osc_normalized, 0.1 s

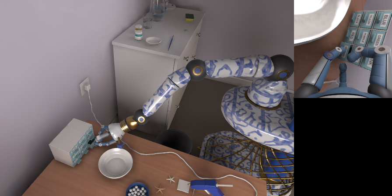R 738 402 25, 69 52 -50, 64 -13 75, 10, tips 0 1 147, 16 10 108, -17 10 108. Camera 315 898 838, 26 -72 -65, -93 -37 4

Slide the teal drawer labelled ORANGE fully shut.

[0.023, 0.004, 0.002, 0.000, 0.000, 0.000, 0.83, 0.000, 0.000, 0.000, 0.000, 0.000, 0.000, 0.000, 0.000, 0.000]
